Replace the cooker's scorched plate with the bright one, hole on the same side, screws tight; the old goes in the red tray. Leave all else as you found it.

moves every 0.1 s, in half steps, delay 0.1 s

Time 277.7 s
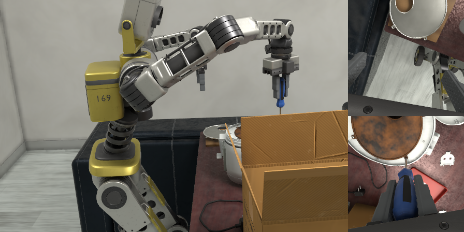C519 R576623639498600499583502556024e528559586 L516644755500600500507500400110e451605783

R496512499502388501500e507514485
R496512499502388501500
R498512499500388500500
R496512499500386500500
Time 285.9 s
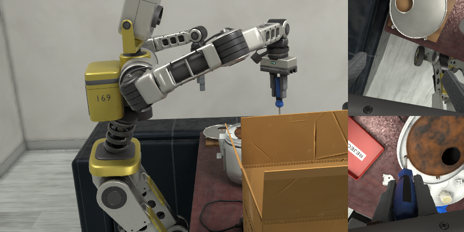C519 R574623639502600499427503569024e531568581 L515644755500600500507500400110e451605783

R499512496499388502500
R501512496499388502500
R501512496499390502500
R501512496500390500500
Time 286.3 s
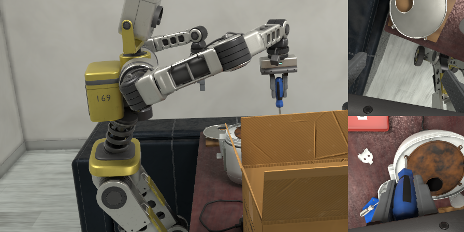C519 R574623638503600500400503495024e532571578 L515644755500600500507500400110e451605783

R501512496500388500500e505518491
R503512497499388502500e504516495
R505512497499390502500e505518497
R504512499499390502500e506520500
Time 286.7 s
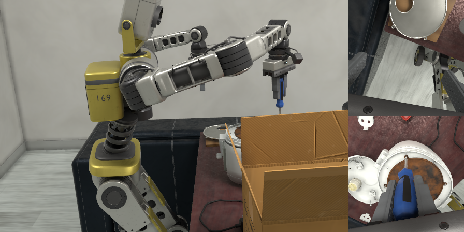C519 R575623637502600503442503419024e533574577 L515644755500600500507500400110e451605783

R503512499500390500500e506518500
R503512499500390500500
R504512501500392500500
R504512501499404502500
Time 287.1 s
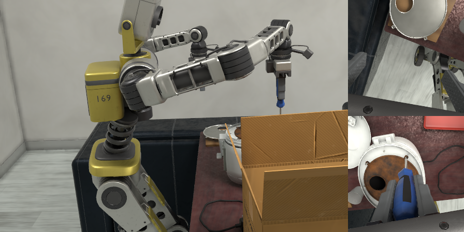C519 R575623637500600503517503402024e534577577 L515644755500600500507500400110e451605783

R502512501499420502500
R500512500500452500500
R500512500
R500512500499496502500
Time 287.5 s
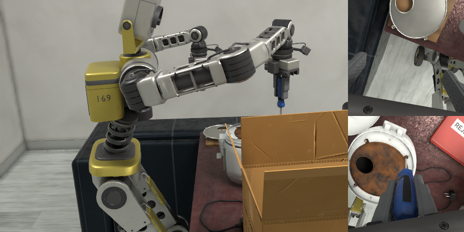C519 R576623637499600503551503414024e535579578 L515644755500600500507500400110e451605783

hold
hold
hold
R500504500
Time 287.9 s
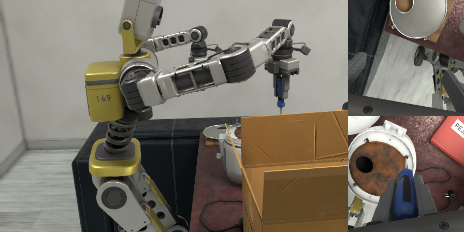C519 R576623637499600503552503414024e535579578 L515644755500600500507500400110e451605783

R500498500
R500494500499508502500
R500492500500524500500
R496496499500552500500
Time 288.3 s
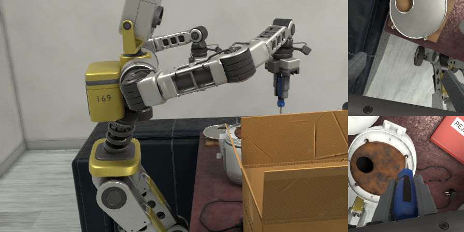C519 R576622638499600503545503411024e535578578 L516644755500600500507500400110e451605783

R490498499499578502500e494484494
R481500500497596501500
R474500504497608501500
R465500506497614501500
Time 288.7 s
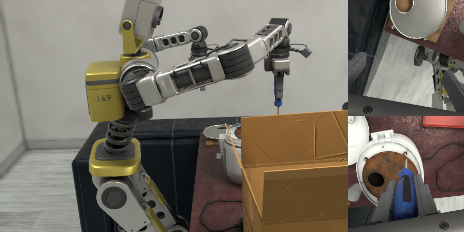C519 R572622638499600502479502402024e533575577 L516644755500600500507500400110e451605783

R459500504497614503500e487476488
R455498505497614501500
R450498507497614501500
R447500509497616501500
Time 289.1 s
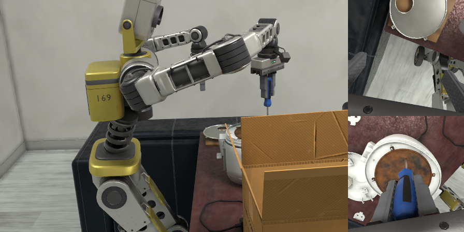C519 R564621639500600500418500442024e531571575 L516644755500600500507500400110e451605783

R448500507498616499500e481468494
R448500507498614499500e478460497
R448500507498614499500e479462500
R451500508496616499500
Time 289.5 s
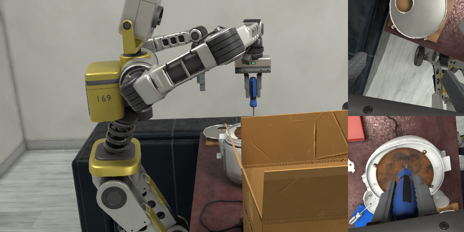C519 R551622641500600499406500534024e526562573 L516644755500600500507500400110e451605783

R456500507496616499500
R463498505499614497500
R469498505499614497500e476460511
R478500504499614497500e474460515
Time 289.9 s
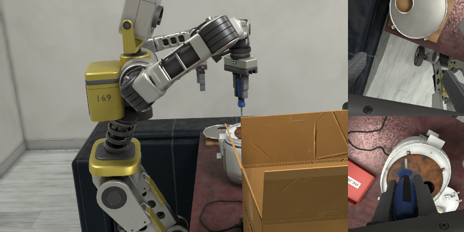C519 R543622642500600498454502589024e523557574 L516644755500600500507500400110e451605783

R486502504499612497500e476464516
R493508502499602497500
R497512501499584497500
R500508500501548498500
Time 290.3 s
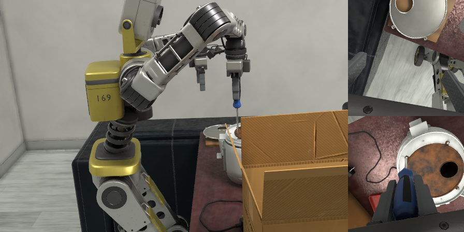C519 R541623642499600497530503595024e518549578 L516644755500600500507500400110e451605783

hold
R500500500500502500500
hold
hold
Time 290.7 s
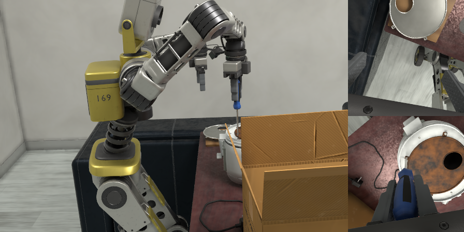C519 R541623642500600497543503590024e517548579 L516644755500600500507500400110e451605783

R502502501
R504506501498500499500
R502506501
R500506500
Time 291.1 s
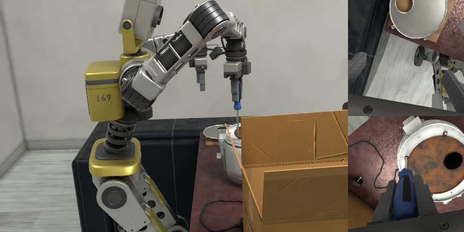C519 R541624642500600496543504590024e518548580 L516644755500600500507500400110e451605783

R500508500
R500512500
hold
hold
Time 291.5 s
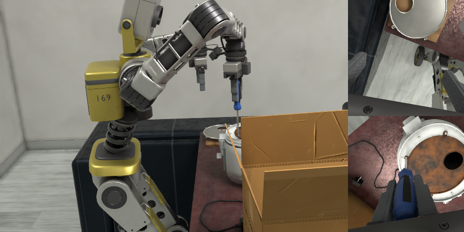C519 R541624643500600496543504590024e518548580 L515644755500600500507500400110e451605783

R501510498501486503500
R501510498501474503500
R499510489508480500500
R499510483515488498500
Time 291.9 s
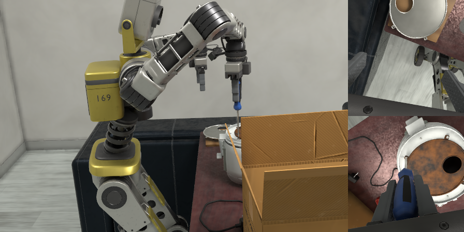C519 R541624642500600496533503594024e518549579 L516644755500600500507500400110e451605783

R498510485513472500500
R499510496503446499500
R500510508492430500500
R500510515485424500500e521508534
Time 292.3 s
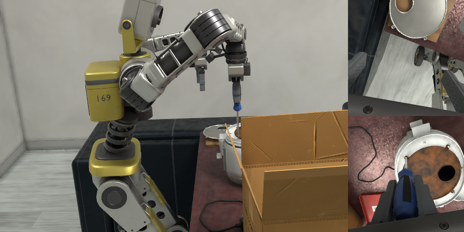C519 R541624640501600502506498600024e518552572 L515644755500600500507500400110e451605783

R500510508490412499500e519514519
R498510499497398501500e518526491
R500510494501390503500e517532480
R499510496501390503500e514532481
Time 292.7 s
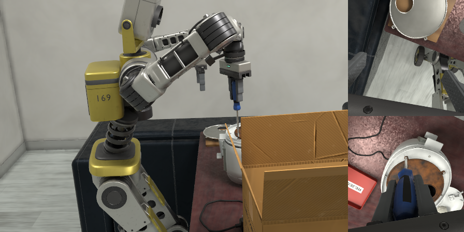C519 R540624642502600498442503582024e522555575 L516644755500600500507500400110e451605783

R499510496500390500500
R499510496500390500500
R501508496500390500500
R501508496499390502500e512528487
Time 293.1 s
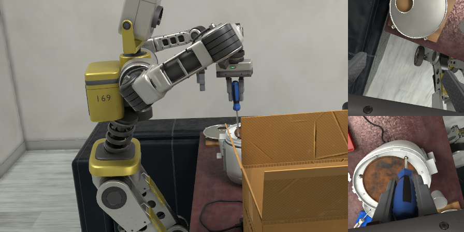C519 R540624641503600500400503506024e525563571 L515644755500600500507500400110e451605783

R503508497500390500500e510526488
R503508497500390500500e510528488
R503508497500390500500e511530493
R505508497500390500500e511530493
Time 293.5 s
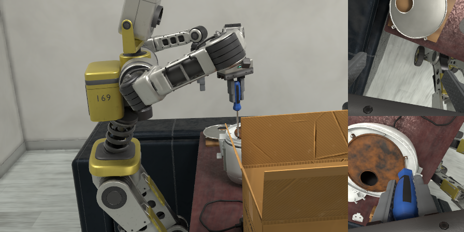C519 R540624641502600501426502433024e527568569 L516644755500600500507500400110e451605783

R505508497500390500500e510528495
R504508499500390500500e509526497
R504508499500390500500e511528499
R504508501500390500500e510526501
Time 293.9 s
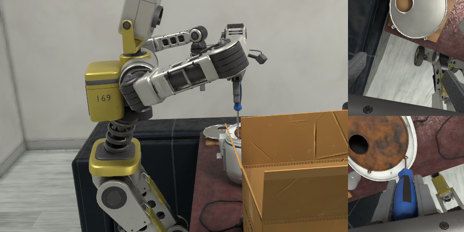C519 R541624640500600502486502401024e529572568 L515644755500600500507500400110e451605783

R504508501500390500500e510522503
R504508501500392500500e510522503
R504508501500402500500e510522503
R501508503500420500500e509520505
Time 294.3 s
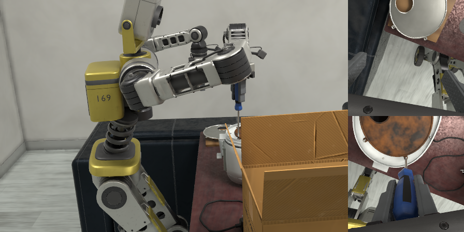C519 R542624641498600502560502420024e531576569 L516644755500600500507500400110e451605783

R501508503500452500500e505512504
hold
hold
hold
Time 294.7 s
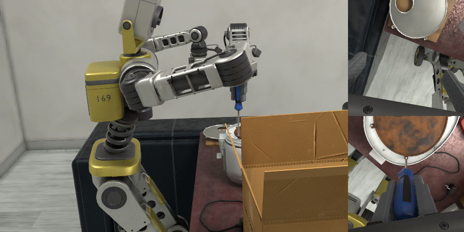C519 R542624641498600501580502440024e532578570 L515644755500600500507500400110e451605783

R500502500500508500500
R500498500500524500500
R501496498500550500500
R501496498500576500500
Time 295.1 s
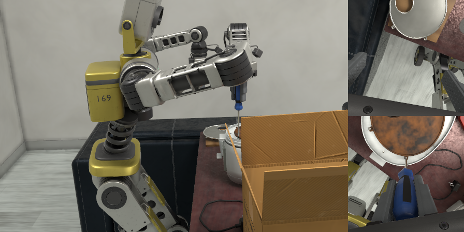C519 R542624641498600501572502430024e532578570 L516644755500600500507500400110e451605783

R500498500497596501500e492478498
R502500501497608501500
R502500501497612501500
R500500500497614501500e491476501
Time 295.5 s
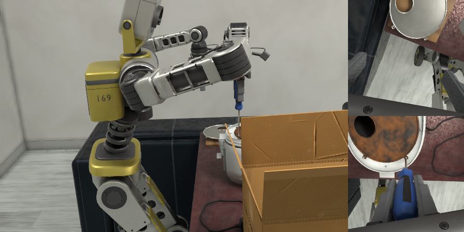C519 R542624641498600501507501400024e530574570 L516644755500600500507500400110e451605783

R500500500497614501500
R500498500497614501500
R500498500496614501500e488472505
R500500500496614501500
